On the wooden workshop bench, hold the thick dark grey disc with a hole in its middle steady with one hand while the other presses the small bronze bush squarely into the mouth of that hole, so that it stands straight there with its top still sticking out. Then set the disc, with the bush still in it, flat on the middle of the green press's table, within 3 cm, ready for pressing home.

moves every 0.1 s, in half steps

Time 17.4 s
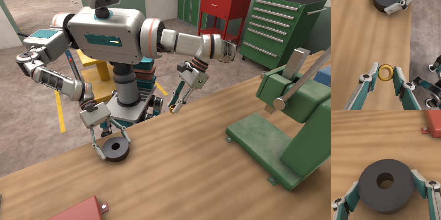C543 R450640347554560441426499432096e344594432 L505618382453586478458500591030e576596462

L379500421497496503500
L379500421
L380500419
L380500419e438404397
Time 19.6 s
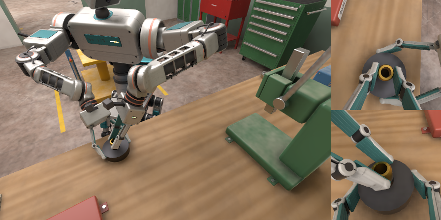C543 R450640347554560441426499432096e344594431 L451628347453585476455500589030e545563418

L500516500
L500516500
L500514500
L500512500
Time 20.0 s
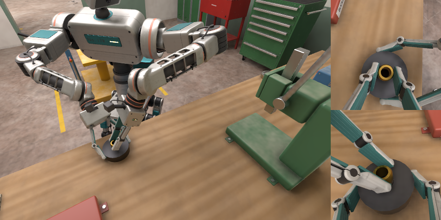C543 R450640347554560441426499432096e344594431 L451631347453585476455500589030e545564417

L500516500
L500520500
L500524500
L503530499
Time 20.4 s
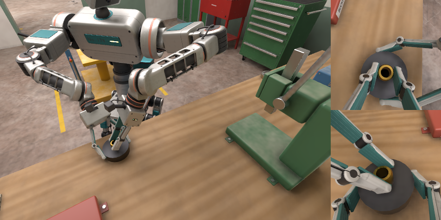C543 R450640347554560441426499432096e344594431 L451631347452584475455501589030e546565418

R501502498 L501502498500500500500
L501500498
hold
hold
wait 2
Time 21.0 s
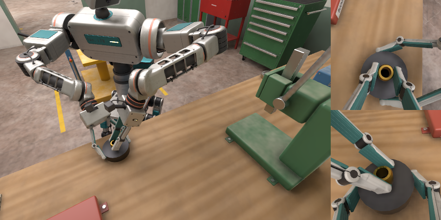C543 R450640347554560441426499432096e344595431 L451631347452584476455501590030e546565418

L501500498503500499500
L503496499
L503494499
hold
hold
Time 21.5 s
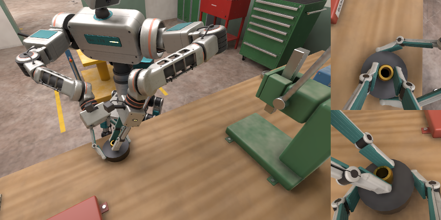C543 R450640347554560441426499432096e344594431 L451631347453585476456500590030e545564417

hold
L500500500500500500500
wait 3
R498502499500500500530 L500500500500500500516
hold
hold
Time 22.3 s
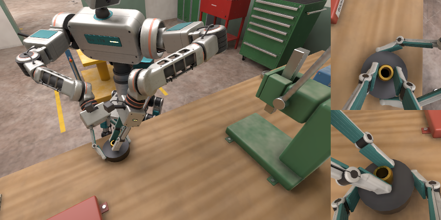C543 R450640347554560441426499432102e344594431 L451631347453585476456500590040e545564417

hold
hold
hold
R496494505
R484482517
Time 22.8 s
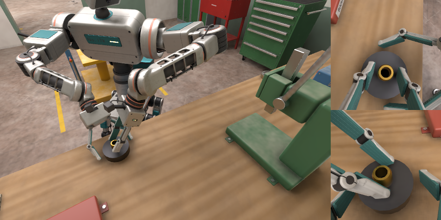C543 R450640347554560441426499432126e343595431 L451631347453585476456500590047e545564417

R467464534
R447446556
R429440575 L500498500500500500540
R416448589503500499500 L500494500500500500540
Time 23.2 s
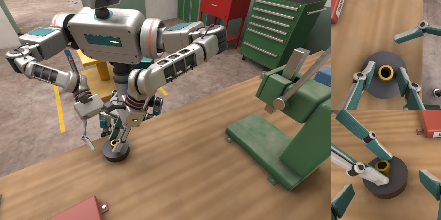C543 R443633355554560441426499432126e332589432 L451631347453585476456500590047e545564417

R414462590 L500492500500498500540
R424478581 L500492500500498500540
R442488563 L500496500499500502540
R465496538 L500502500496500509540
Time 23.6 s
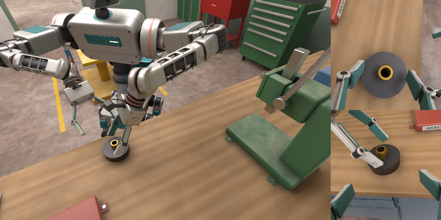C543 R430628368554560441426500433126e316585437 L451630347453585476455500589087e545564418

L500510500491500518540
R495500507 L500516500485500531540
L500522500481500537540e557558540
L502528501478500543540e556556544
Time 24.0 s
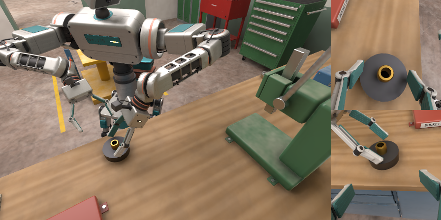C543 R428628371554560441426500432126e314585438 L451632347442576471455500589098e551570421

L502532501480498539525e546546540
L502536501485498531500e530530527
L502536501e513516512
L500526500e505504504
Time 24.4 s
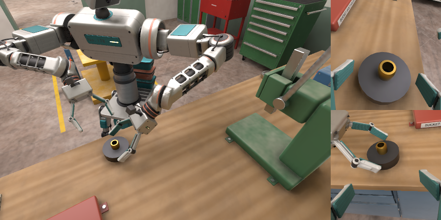C543 R428627371554560441426500432126e314584438 L451637347430561464455500589123e557576426

hold
L500506500499500502500
hold
hold
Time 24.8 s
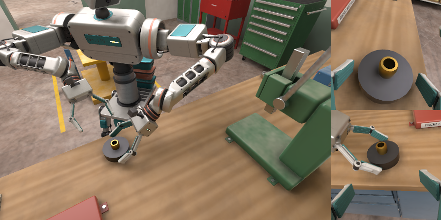C543 R428627371554560441426500432126e314584438 L451639347429560464455500589123e557576426

hold
hold
L500500500500500500460
L500500500500500500460
L500500500500500500460
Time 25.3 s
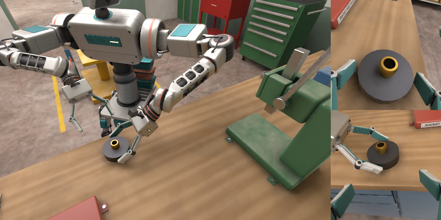C543 R428627371554560441426500432126e314584438 L451639347429560464455500589105e557576426

L500500500500500500460
L500500500500500500490
L500500500500500500490
L500500500500500500490
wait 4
L500496500
L500490500e499486502
L500472500e498476504
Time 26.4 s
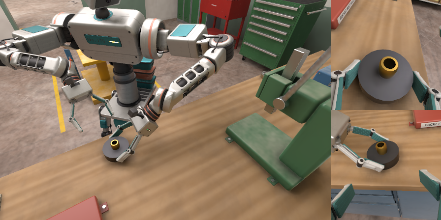C543 R428628371554560441426500432126e314584438 L451639347429560464455500589100e557576426

L502450501
L508418501
L517394505497498501500
L540408512497494501500
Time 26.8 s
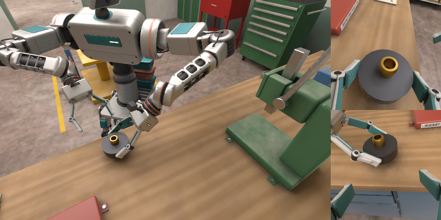C543 R428627370554560441426500432126e314584438 L452630347429561464454500589100e558571428

L556440516499492502500
L547470512
hold
hold
